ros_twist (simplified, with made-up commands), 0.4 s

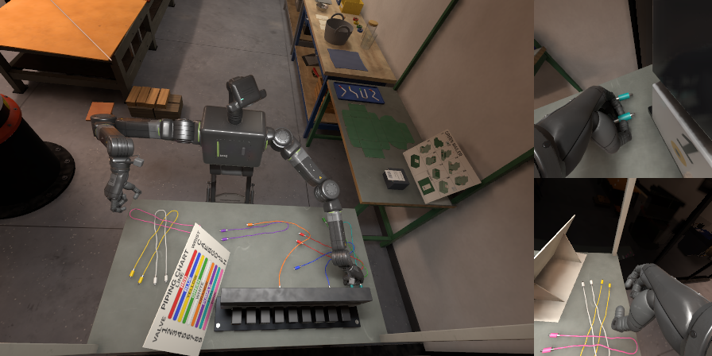R 370 -365 1169, 17 31 -94, 87 -50 -1, 25, tips 16 19 106, 16 74 108, 6 44 74, -10 40 66, -21 39 60. L 590 613 846, 36 1 -93, 4 -100 0, 2, tips 18 -33 106, 19 -57 107, 6 -43 73, -10 -41 65, -21 -39 58. Base. Camera 821 5 2057, -56 14 -81, 3 99 15

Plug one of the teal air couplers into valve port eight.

right_twist: {linear: {x: 0.001, y: 0.000, z: 0.000}, angular: {x: 0.00, y: 0.00, z: 0.00}}
right_gripper: {position: 0.025}
right_thumb: {thumb_x: 0.000, thumb_y: 0.000, thumb_z: 0.000}
right_index: {index_x: 0.000, index_y: 0.000, index_z: 0.000}
right_middle: {middle_x: 0.000, middle_y: 0.000, middle_z: 0.000}
right_ring: {ring_x: 0.000, ring_y: 0.000, ring_z: 0.000}
right_little: {little_x: 0.000, little_y: 0.000, little_z: 0.000}
left_twist: {linear: {x: -0.007, y: -0.001, z: 0.027}, angular: {x: 0.00, y: 0.00, z: 0.00}}
left_gripper: {position: 0.000}
left_thumb: {thumb_x: 0.000, thumb_y: 0.011, thumb_z: 0.007}
left_index: {index_x: -0.003, index_y: -0.012, index_z: 0.008}
left_middle: {middle_x: 0.000, middle_y: 0.000, middle_z: -0.009}
left_ring: {ring_x: 0.000, ring_y: 0.000, ring_z: -0.007}
left_little: {little_x: 0.001, little_y: 0.000, little_z: -0.007}
cmd_vel: {linear: {x: 0.000, y: 0.000}, angular: {z: 0.000}}
